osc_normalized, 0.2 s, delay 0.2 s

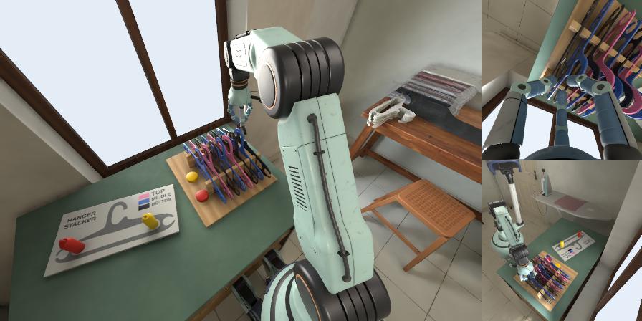R 521 -207 228, -1 -5 -100, 1 100 -5, 19, tips 0 -18 147, 16 9 146, -15 9 146. Base. Camera 40 163 668, 52 -40 -75, -61 -80 0

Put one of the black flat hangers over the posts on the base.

[-0.005, -0.005, -0.087, 0.009, -0.005, 0.004, 0.73, 0.000, 0.000, 0.000, 0.000, 0.000, 0.000, 0.000, 0.000, 0.000, 0.000, 0.000, 0.000]
